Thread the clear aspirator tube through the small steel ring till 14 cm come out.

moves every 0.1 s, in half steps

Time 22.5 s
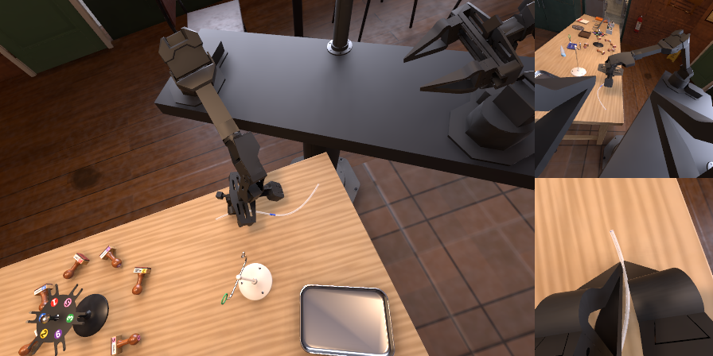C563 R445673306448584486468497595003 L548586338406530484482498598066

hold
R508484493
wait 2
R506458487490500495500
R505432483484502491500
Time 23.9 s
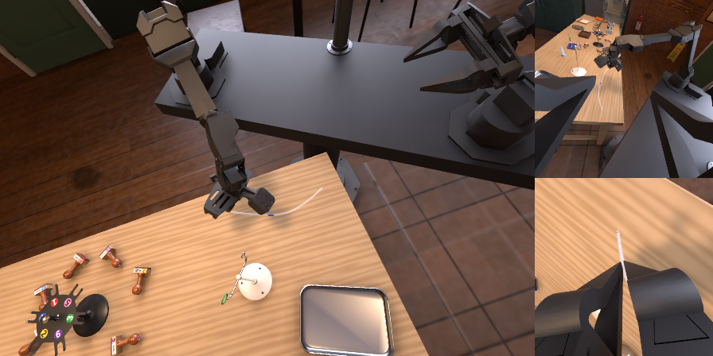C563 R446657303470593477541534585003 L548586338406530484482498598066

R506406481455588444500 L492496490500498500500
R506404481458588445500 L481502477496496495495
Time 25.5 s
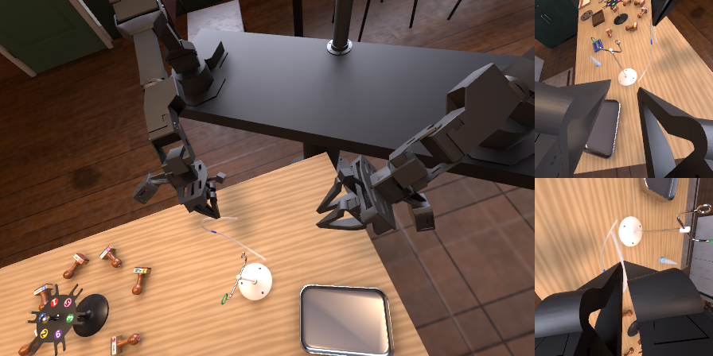C563 R450630290518585450532447422003 L502610280424557470507554584029

R502424463494580428500 L383528412465526495500
R503444459499576429500 L383526431466528499500
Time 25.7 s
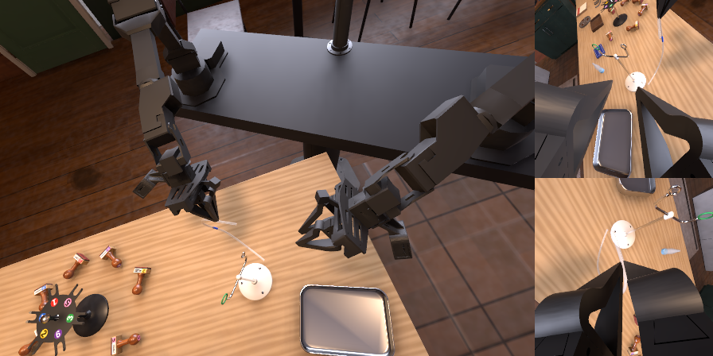C563 R450628288522582447503445417003 L493614273423556470515561578029

R506448458498570433500 L395520454470526500500
R506452456500562439500 L413512475477522502497
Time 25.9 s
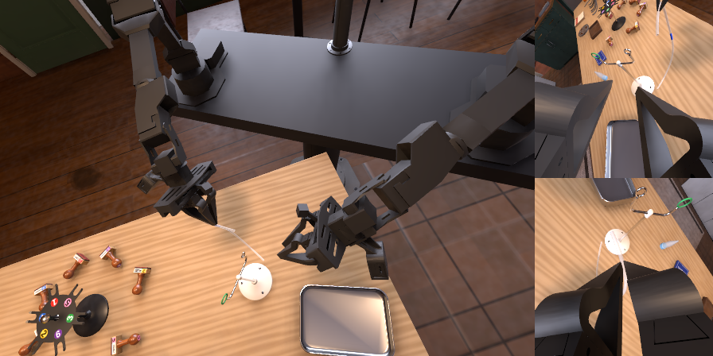C563 R451625285525578443477447418003 L486617269422555472521567571026

R506458451498548450500 L433502491482516504500
R506462449495536461500 L451490500487512505500
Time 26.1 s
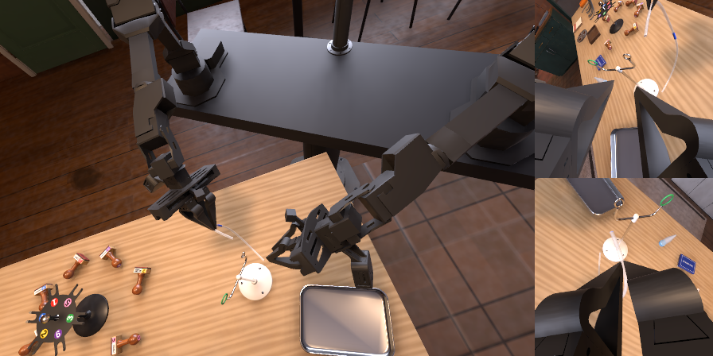C563 R452624282528575440460452422003 L481620269421554473525569568026

R505466454493522475500 L467482503
R504470463492512484500 L482478502496504506500
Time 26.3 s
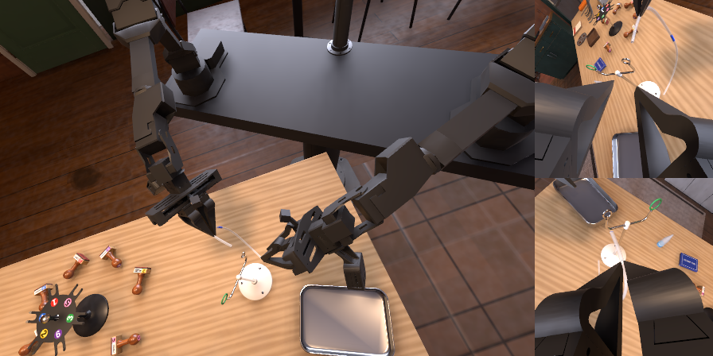C563 R452623279529573438452455425003 L479620269420554474525571566026

R502474474
R500474483
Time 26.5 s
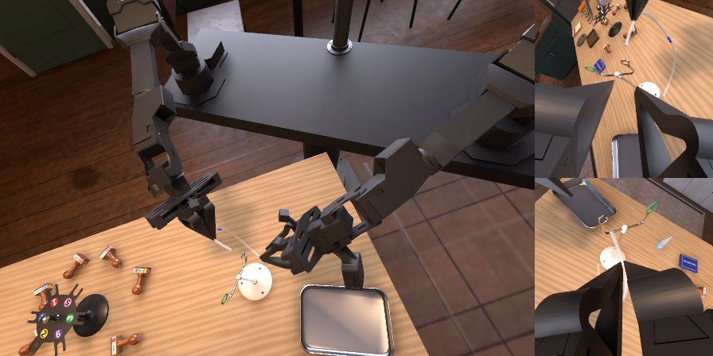C563 R452623277529572437451455425003 L478620269420554474526571566026

hold
R499476492493502498500 L496474499
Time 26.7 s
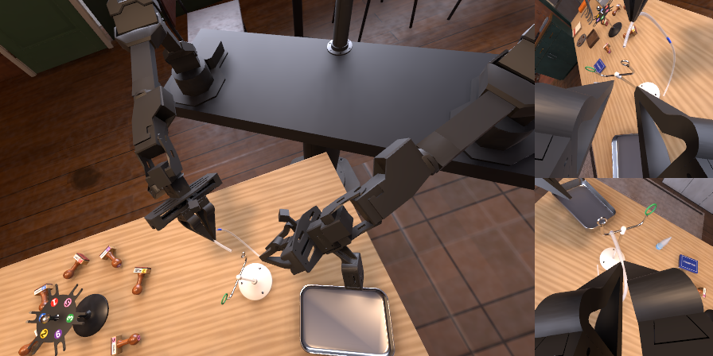C563 R452623277529572437451455425003 L478620269420554474526570566026

hold
hold
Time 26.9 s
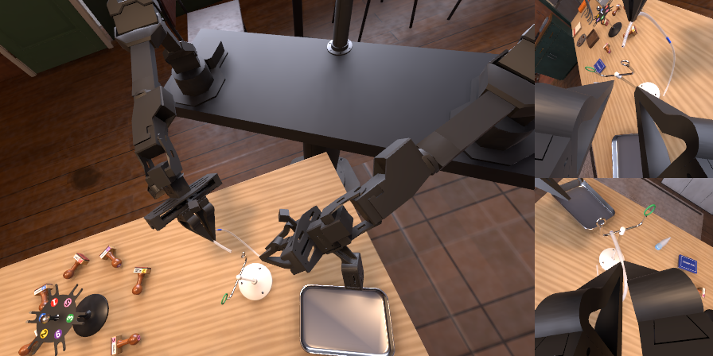C563 R452622276529572437450455426003 L478620269420554474526570566026

hold
R504486499
R509492501
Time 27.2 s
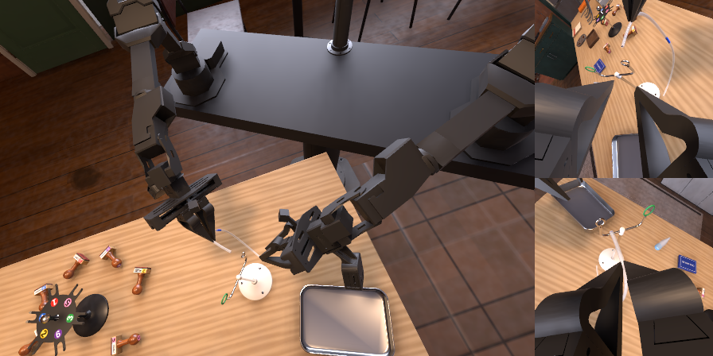C563 R452622276529571436450455426003 L478620269420554474526570566026

R515496501
R522494501493502498500
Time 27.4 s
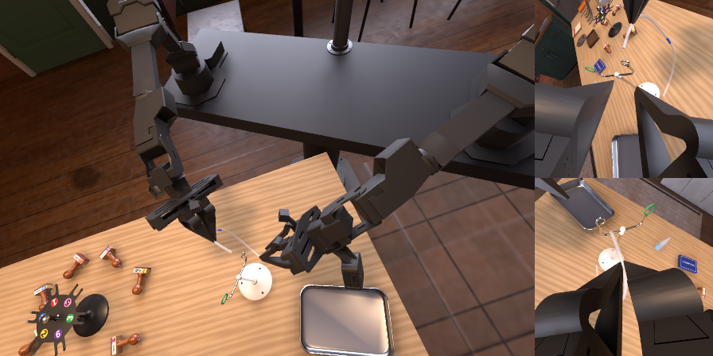C563 R453623276529571436450454426003 L478620269420554474526570566026

R523494498491502499500
R522496497491502499500
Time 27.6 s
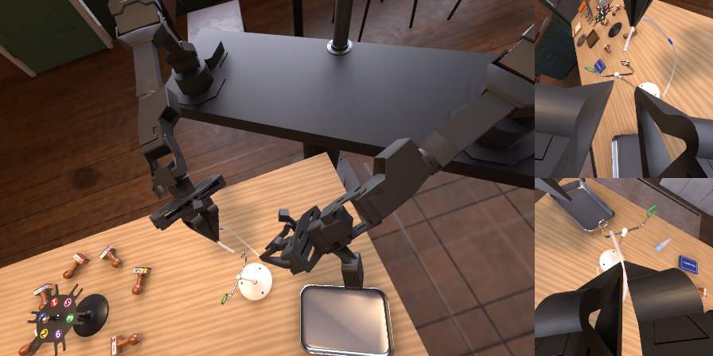C563 R454624276529570435449454427003 L478620269420554474526570566026

R518494498491502499500
R515494499
